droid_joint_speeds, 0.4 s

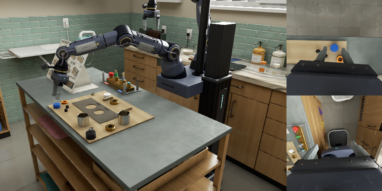R joints -50 31 0 74 -13 90 51, 371 70 346, 0 0 -100, 0 -100 0, 110. L joints 84 50 31 39 -39 61 25, 225 859 78, 2 29 -96, 100 -7 0, 49. Torso joints 561. Base. Camera -947 1272 563, 70 -60 -38, -65 -76 1

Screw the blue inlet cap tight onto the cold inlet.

[0.00, 0.00, 0.00, 0.00, 0.00, 0.00, 0.00, 0.00, -0.01, 0.05, -0.02, 0.00, -0.01, -0.04, 0.01, 0.56, 0.000, 0.000, 0.000, 0.000]
